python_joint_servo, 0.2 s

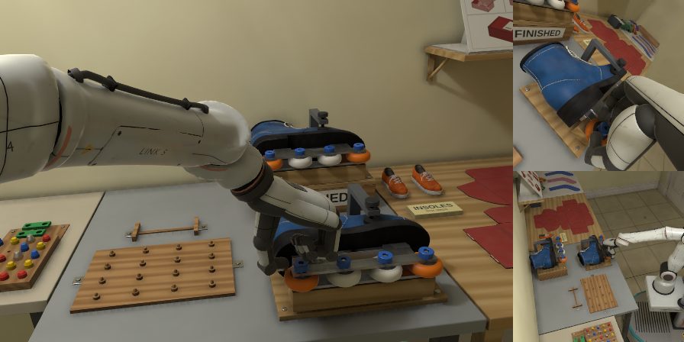R joints 12 -15 126 -49 53 49, 495 -169 88, 1 0 -100, 57 -82 0, 13, tips 24 41 155, 25 90 156, 9 62 106, -14 57 94, -30 56 85. Torso joints 318. Base. Camera -110 -239 516, 90 20 -38, 19 -98 -5
arm.servo_j([0.207, -0.254, 2.193, -0.861, 0.925, 0.859])
arm.gripper.move(0.013)
arm.move_thumb(0.024, 0.041, 0.155)
arm.move_index(0.025, 0.090, 0.156)
arm.move_middle(0.009, 0.062, 0.106)
arm.move_ring(-0.014, 0.057, 0.094)
arm.move_little(-0.030, 0.056, 0.085)
torso.move(0.318)
base.move(0.000, 0.000, 0.000)

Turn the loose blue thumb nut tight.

arm.servo_j([0.234, -0.316, 2.245, -0.839, 0.916, 0.824])
arm.gripper.move(0.012)
arm.move_thumb(0.025, 0.043, 0.155)
arm.move_index(0.024, 0.090, 0.156)
arm.move_middle(0.008, 0.062, 0.106)
